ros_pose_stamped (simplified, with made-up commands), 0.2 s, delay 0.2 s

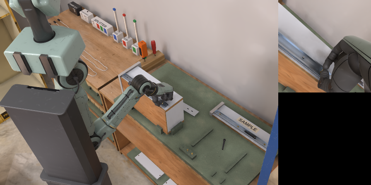R 405 -237 1010, -3 -5 -100, 86 -51 0, 0, tips 22 45 128, 25 66 131, 8 54 76, -14 51 68. Base. Camera -665 -580 2252, 64 28 -71, 27 -95 -13
pose: {position: {x: 0.4052, y: -0.2374, z: 1.0102}, orientation: {x: 0.868, y: 0.495, z: -0.027, w: 0.013}}
gripper: {position: 0.0000}
thumb: {thumb_x: 0.0222, thumb_y: 0.0446, thumb_z: 0.1284}
index: {index_x: 0.0247, index_y: 0.0663, index_z: 0.1306}
middle: {middle_x: 0.0081, middle_y: 0.0541, middle_z: 0.0764}
ring: {ring_x: -0.0139, ring_y: 0.0509, ring_z: 0.0677}
base: {forward: 0.0000, left: 0.0000, turn_left: 0.000}

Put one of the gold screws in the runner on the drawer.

pose: {position: {x: 0.4052, y: -0.2373, z: 1.0070}, orientation: {x: 0.886, y: 0.462, z: -0.027, w: 0.013}}
thumb: {thumb_x: 0.0232, thumb_y: 0.0499, thumb_z: 0.1261}
index: {index_x: 0.0257, index_y: 0.0609, index_z: 0.1275}
middle: {middle_x: 0.0082, middle_y: 0.0536, middle_z: 0.0766}
ring: {ring_x: -0.0139, ring_y: 0.0509, ring_z: 0.0676}
